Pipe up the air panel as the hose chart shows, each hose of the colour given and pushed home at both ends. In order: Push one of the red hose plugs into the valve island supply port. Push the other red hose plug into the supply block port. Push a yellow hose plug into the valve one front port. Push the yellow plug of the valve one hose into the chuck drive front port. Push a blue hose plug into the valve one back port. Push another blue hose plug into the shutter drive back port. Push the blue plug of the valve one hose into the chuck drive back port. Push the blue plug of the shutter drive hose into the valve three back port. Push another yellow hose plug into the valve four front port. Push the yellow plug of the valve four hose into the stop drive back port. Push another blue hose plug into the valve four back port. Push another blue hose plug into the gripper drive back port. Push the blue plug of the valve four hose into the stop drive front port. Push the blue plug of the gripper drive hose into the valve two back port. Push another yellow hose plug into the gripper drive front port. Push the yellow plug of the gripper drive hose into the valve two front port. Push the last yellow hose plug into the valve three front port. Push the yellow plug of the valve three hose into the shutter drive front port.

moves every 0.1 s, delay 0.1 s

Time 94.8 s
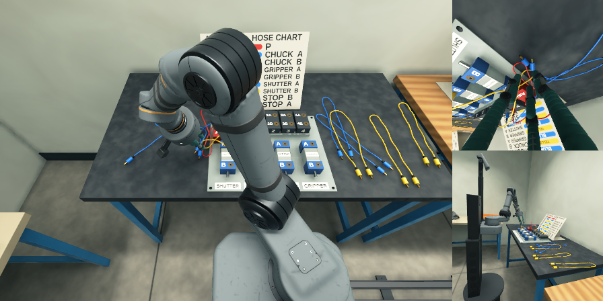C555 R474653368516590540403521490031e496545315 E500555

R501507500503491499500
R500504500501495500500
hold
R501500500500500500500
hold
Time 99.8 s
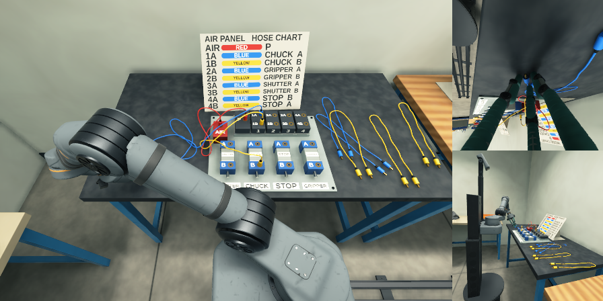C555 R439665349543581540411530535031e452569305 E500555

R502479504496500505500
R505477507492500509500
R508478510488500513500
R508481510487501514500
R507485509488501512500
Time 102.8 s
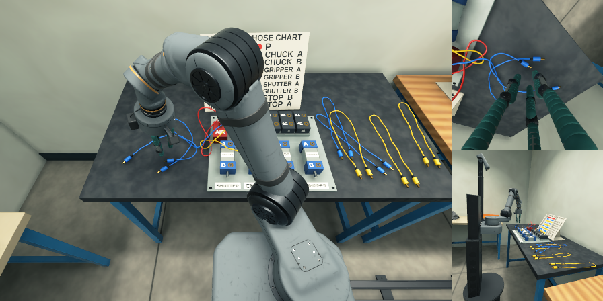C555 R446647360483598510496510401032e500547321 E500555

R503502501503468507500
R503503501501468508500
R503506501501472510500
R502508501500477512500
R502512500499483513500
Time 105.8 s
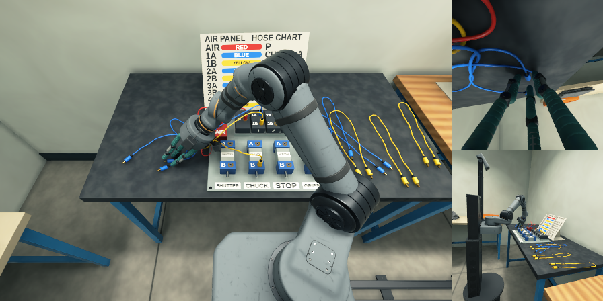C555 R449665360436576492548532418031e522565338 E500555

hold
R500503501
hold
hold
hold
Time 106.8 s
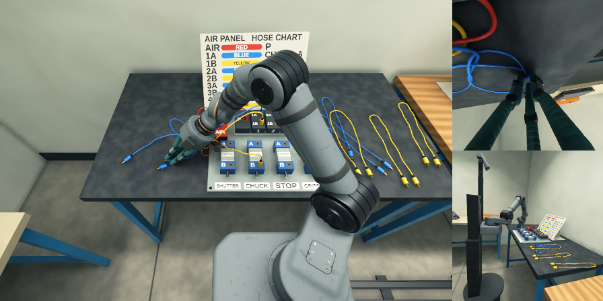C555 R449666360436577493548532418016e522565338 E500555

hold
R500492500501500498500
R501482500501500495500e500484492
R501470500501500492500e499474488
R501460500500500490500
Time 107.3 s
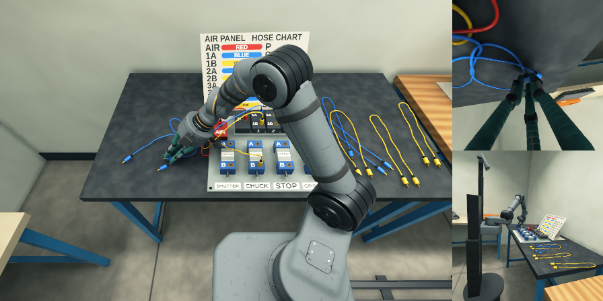C555 R449658360441580494549530419016e523558334 E500555

R500451499500500488500
R501445499501499485500
R506443501502499482500
R513447504503500479500
R529461507504501474500
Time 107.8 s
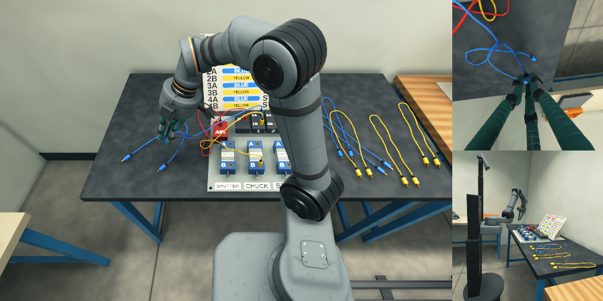C555 R452630361465594495557517420016e519545325 E500555

R544476511504501469500
R553488513504502467500
R557495513504502467500
R559497513503501466500
R558499512503501466500
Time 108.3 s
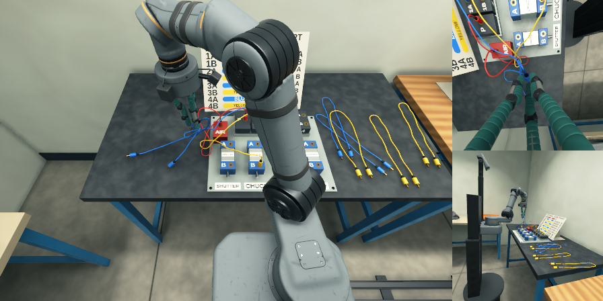C555 R480622367521598502558490419016e508547325 E500555

R554509511504501466500
R548522510504501467500
R532534507503500474500
R515542504502500483500
R506540502501500489500
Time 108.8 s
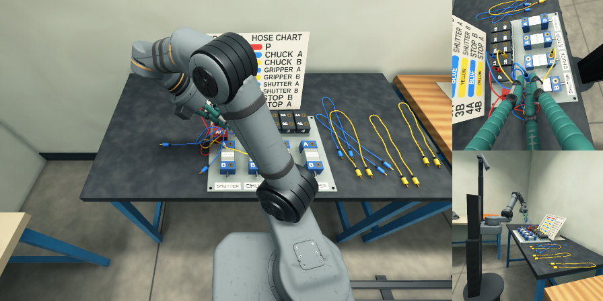C555 R500636371565576506545467417015e494556332 E500555

R504533501501500492500
R503524500501500495500
R501516500501499497500
R501508500
R500503500
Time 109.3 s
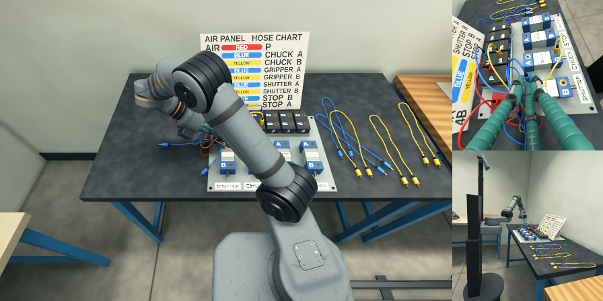C555 R501648371572569507542464417016e487564335 E500555

hold
hold
hold
R496502500501500500500
R492505499
R493506499501500500500
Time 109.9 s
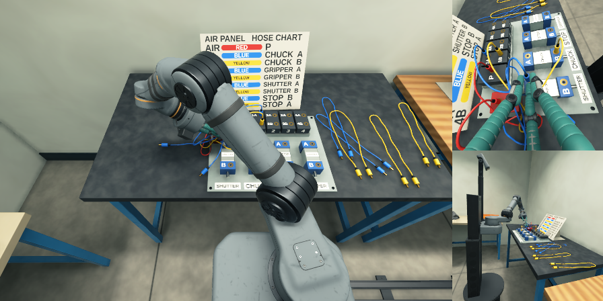C555 R500649371572569508543465417016e485565335 E500555

R498505500
R501505501
R502505501
R500505501
R499504500
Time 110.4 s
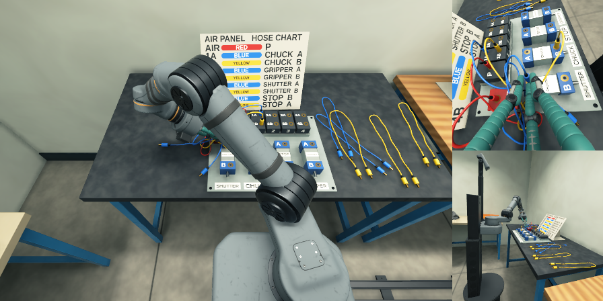C555 R499651371572569508542465416016e484567336 E500555

R499505500
R497504500
hold
hold
hold
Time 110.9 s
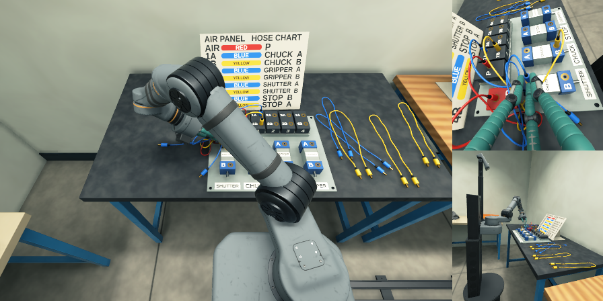C555 R499653371572569508542465416016e483568336 E500555

hold
R498500500499500512500
R499499500498500523500
R501498500497499531500
R501499500496499532500
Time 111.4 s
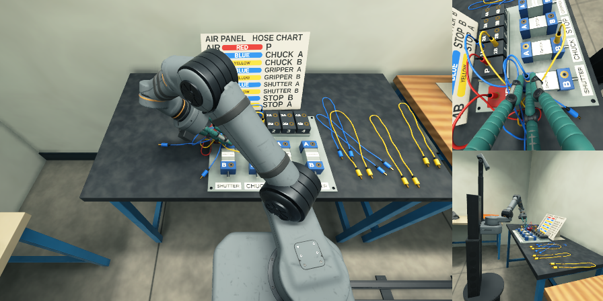C555 R499652371555583507549474417016e500557334 E500555

R499500500496500530500
R499501500496500525500
R499504501498500511500
R498508501500500498500
R498512501500500494500
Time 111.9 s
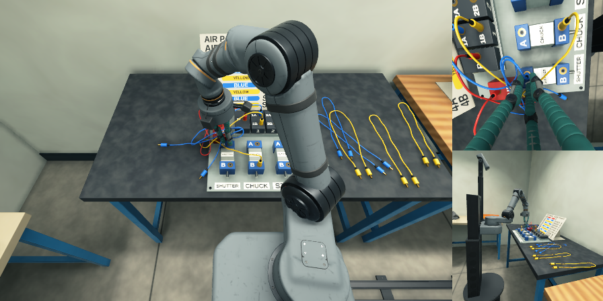C555 R499652371520598504557492418016e516550331 E500555

R499514501
hold
hold
R501505500
R501501500
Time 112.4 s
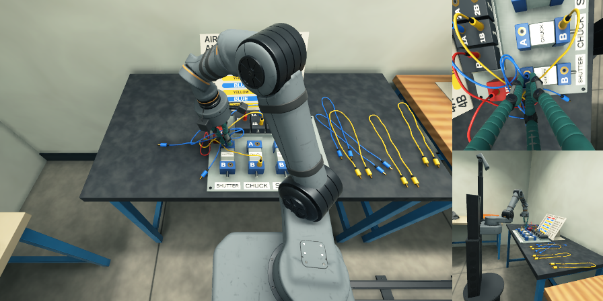C555 R499653371524597505557491418015e516550332 E500555

hold
hold
hold
R501500500500501499510
hold
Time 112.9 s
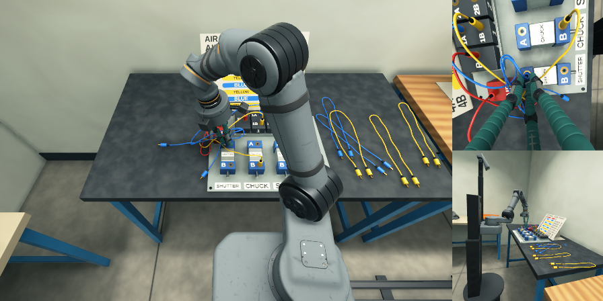C555 R499653371523597505557490418016e516550331 E500555

hold
hold
R499500500
R498492500
R497483500500500500506
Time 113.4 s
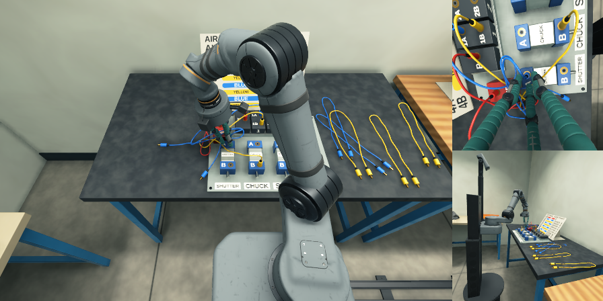C555 R499652371524597504556490418025e516550331 E500555

R496471500499500501500
R494462500499499502500
R490454499499500504500
R483452498499500506500
R469462496498500507500
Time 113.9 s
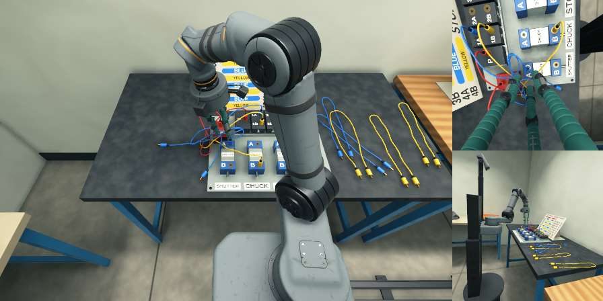C555 R495633371518598503557492418032e520545325 E500555

R456477493498500508500
R451490493498500507500
R454497493498500506500
R461499494499500506500
R469499495499500506500
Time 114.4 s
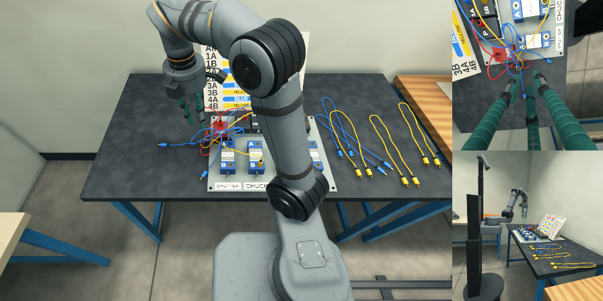C555 R472623367506600500557497418032e510547326 E500555

R478499497
R484499498500500503500
R491499499
R498500499
hold
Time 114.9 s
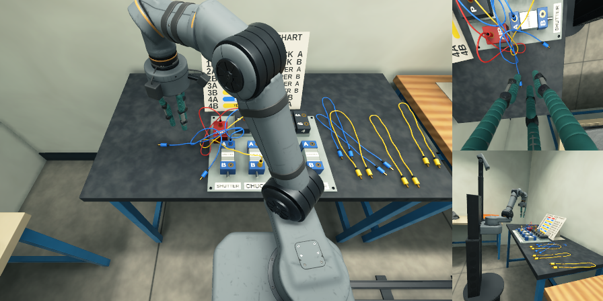C555 R463623366500600500557500418032e507548327 E500555

hold
R493501503500501503500
R485502507499502506500
R477503511499503508500
R469505514499503511500
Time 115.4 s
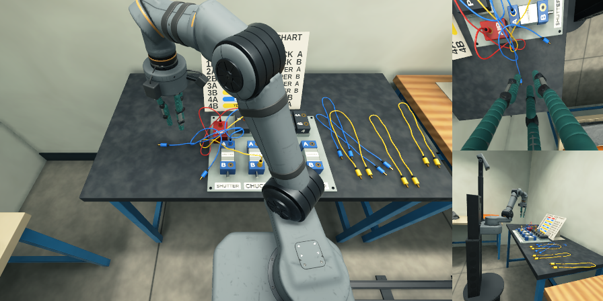C555 R459624368494600499556502417032e505550329 E500555

R462509517500504514500
R460514518500505516500
R466525515500505514500
R476536512501504511500
R486540507501502508500e505513509
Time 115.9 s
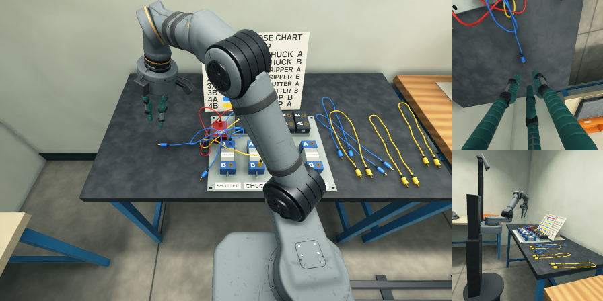C555 R440633376472596499547513413032e502556336 E500555

R494538503501501505500
R498533501501501504500
R498527500
R499521500500501502500
R500514501
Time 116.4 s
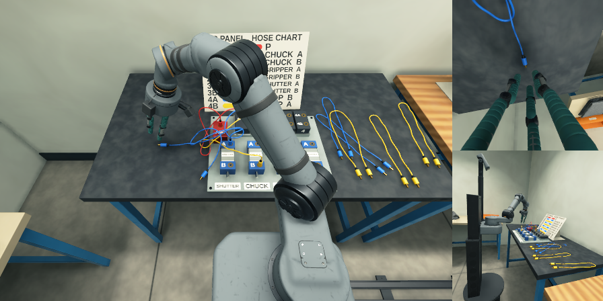C555 R437651377465594501545517412032e503562339 E500555

R500507501
R500502500
hold
hold
R501504500500500505500
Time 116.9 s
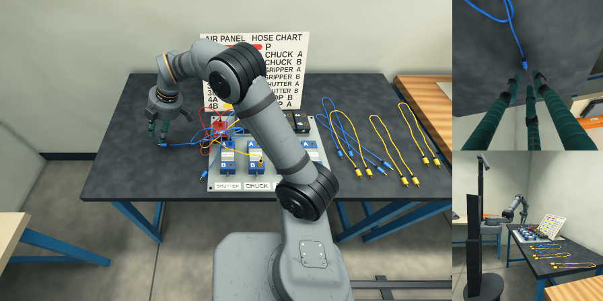C555 R437654378464593501544517412032e503562340 E500555

R502509500500500511500
R504513500501500516500
R504515501501500519500
R505517502501501518500
R504517502501501516500
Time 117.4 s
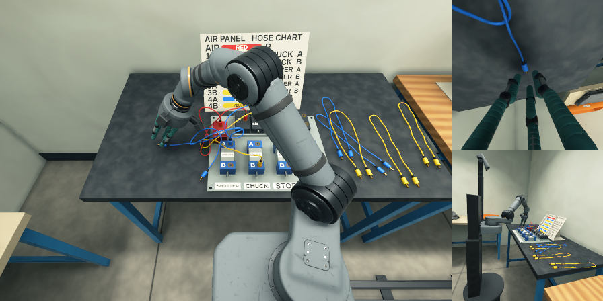C555 R438660378443582502538528412032e516568341 E500555

R502515501
R501513500500500504500
R499508500
hold
hold
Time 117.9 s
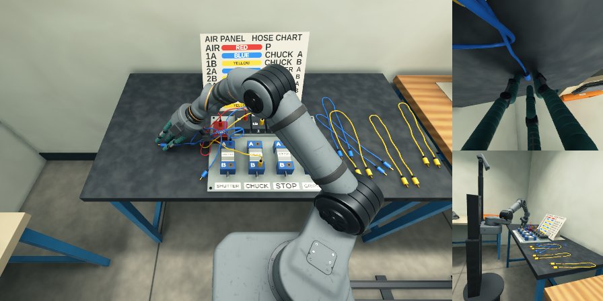C555 R439666378434575503534533412031e519575342 E500555

R501504500500500499490
R501504500500500499490
R501504500500500500490
R501502501500500500474
hold
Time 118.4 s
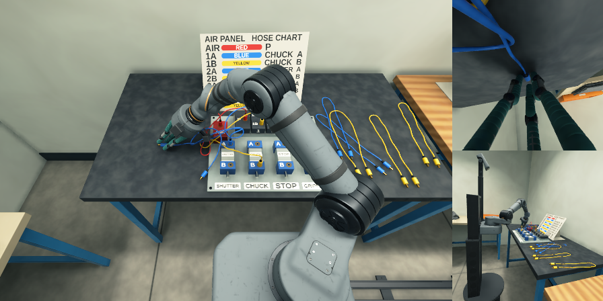C555 R440666378434575503534533412020e520575342 E500555

hold
hold
hold
R500491500500501496500
R500480500500502492500
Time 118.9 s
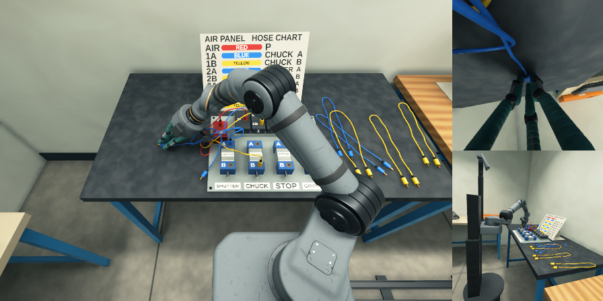C555 R440666378435576503534533412016e519573341 E500555

R499468500499503488500
R499458499498504484500
R499451499498505481500
R500448500498507479500
R505448501498509477500
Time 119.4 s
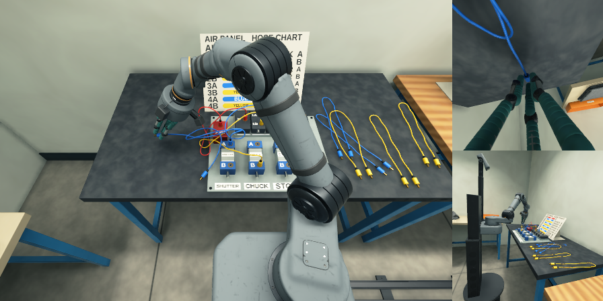C555 R439645378456589504535521409016e509555335 E500555

R509450502497511477500
R516459502496517480500
R528474500495526483500
R538487499494531485500
R542494499494532488500
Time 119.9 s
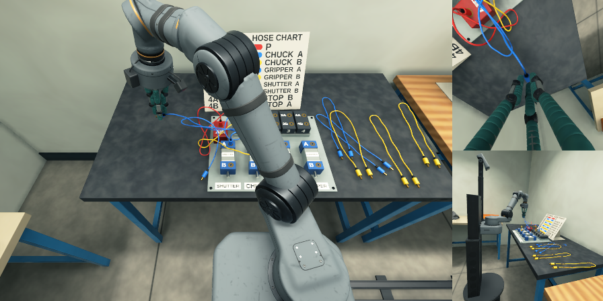C555 R449624378490599504507505400016e498554333 E500555

R543498499493533490500
R544499498491533490500
R544499498490533491500
R544499499490533493500
R545499498489533495500
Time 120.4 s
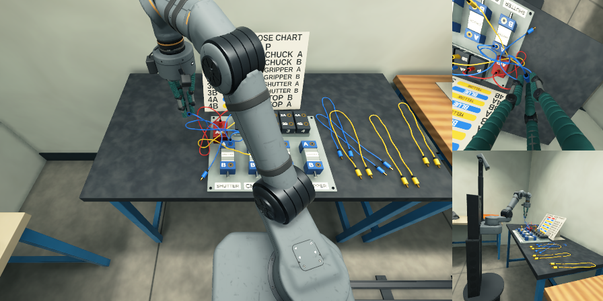C555 R472622377506599490449494414016e504554338 E500555

R545499498488533496500
R545499498488533497500
R544499497488533499500
R544498496489532501500
R545498496489532502500
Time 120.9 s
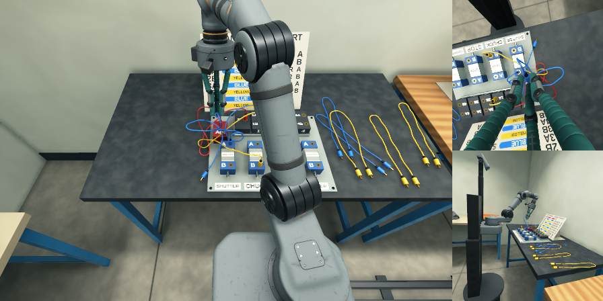C555 R496622376495594467408483464016e521553345 E500555

R544498496489532503500
R544498496489532505500
R541504496490532506500
R537515496490532508500
R528527497491529509500
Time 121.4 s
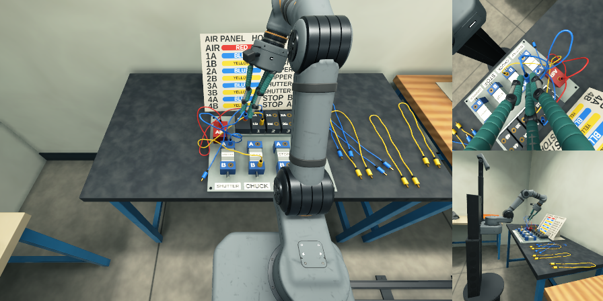C555 R519623374464585461408473527016e545551344 E500555

R518538498493525509500
R511542498494521508500
R507537498496517507500
R505529499498513505500
R503521499499509503500
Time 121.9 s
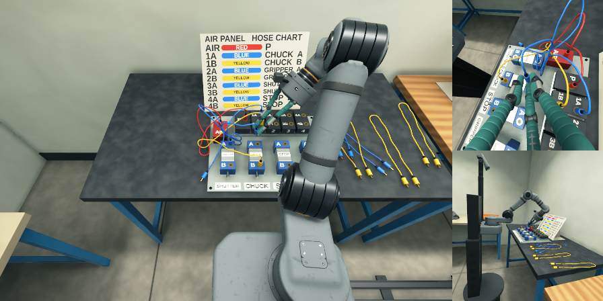C555 R528643372436571471432465565016e559557348 E500555

R502513499500505502500
R501506500500502500500
hold
hold
hold
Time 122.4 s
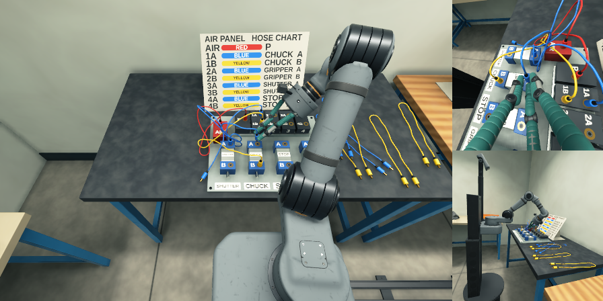C555 R528647372433570476438464570016e561558348 E500555

hold
R504504500
R507508501
R505508501
R502506500500500500500
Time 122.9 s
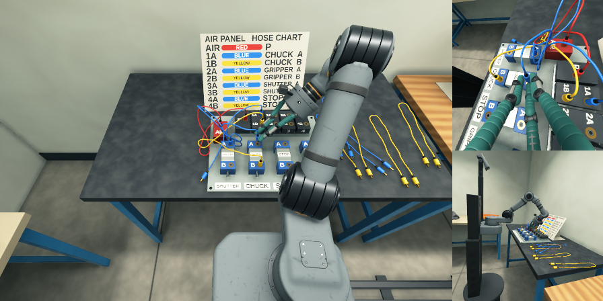C555 R530650372432569475438464570016e563559350 E500555

R499505499
R498505499
R499505500
R501504500
R502504501
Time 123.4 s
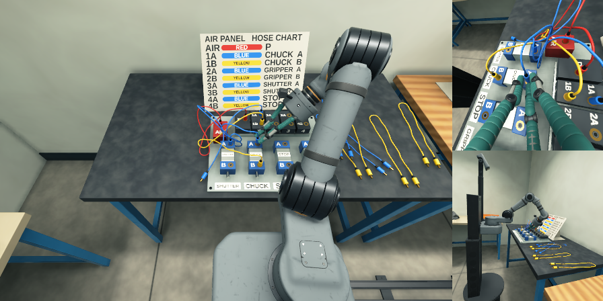C555 R530652372432569475438464570016e563561351 E500555

R503504502
hold
hold
R503501501504500489500
R502501501508500478500
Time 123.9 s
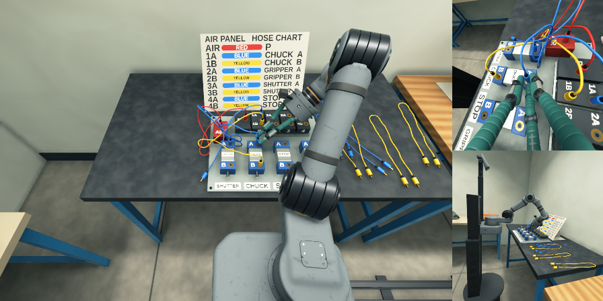C555 R530653372433570475438465570016e561559350 E500555

R500499500511499471500
R500499499511499468500
R502500500510500470500
R502502501508499476500
R503506501503499490500
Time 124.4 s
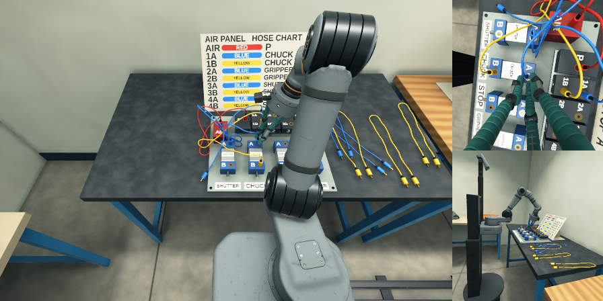C555 R530651372477597492425487565016e536544331 E500555

R503510502499500502500
R504513502498500504500
R502514501
R501510500
hold
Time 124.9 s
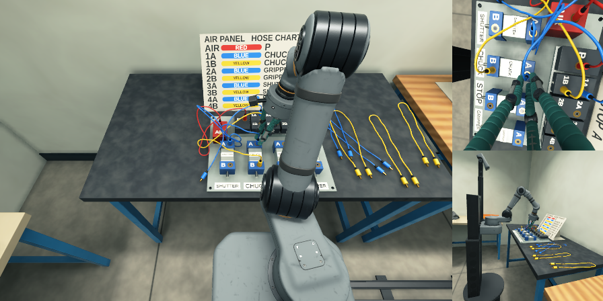C555 R530653373477597492425487565016e538545334 E500555

R501506500499500499500
R501503500
R501502500
hold
hold
